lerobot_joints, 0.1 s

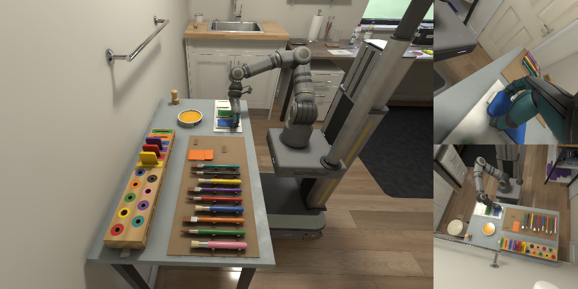R joints 96 49 96 119 -12 64 -87, 370 -11 18, 8 1 -100, -2 100 0, 51, tips 12 8 105, 19 72 106, 5 72 105. Torso joints 328. Base. Camera 444 789 577, 1 -75 -66, -100 -2 1
{"j1.pos": 96.2, "j2.pos": 48.9, "j3.pos": 96.2, "j4.pos": 118.7, "j5.pos": -12.5, "j6.pos": 64.1, "j7.pos": -86.7, "grip.pos": 63, "thumb_x.pos": 12.4, "thumb_y.pos": 8.4, "thumb_z.pos": 104.6, "index_x.pos": 19.5, "index_y.pos": 72.2, "index_z.pos": 105.6, "middle_x.pos": 5.2, "middle_y.pos": 71.8, "middle_z.pos": 104.9, "t1.pos": 328.4, "forward.pos": 0.0, "left.pos": 0.0, "turn_left.pos": 0.0}

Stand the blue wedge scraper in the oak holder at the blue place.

{"j1.pos": 97.2, "j2.pos": 48.0, "j3.pos": 99.0, "j4.pos": 116.2, "j5.pos": -10.3, "j6.pos": 67.5, "j7.pos": -84.7, "grip.pos": 45, "thumb_x.pos": 13.8, "thumb_y.pos": 24.0, "thumb_z.pos": 103.2, "index_x.pos": 19.0, "index_y.pos": 64.0, "index_z.pos": 105.4, "middle_x.pos": 5.4, "middle_y.pos": 63.2, "middle_z.pos": 103.7, "t1.pos": 328.6, "forward.pos": 0.0, "left.pos": 0.0, "turn_left.pos": 0.0}
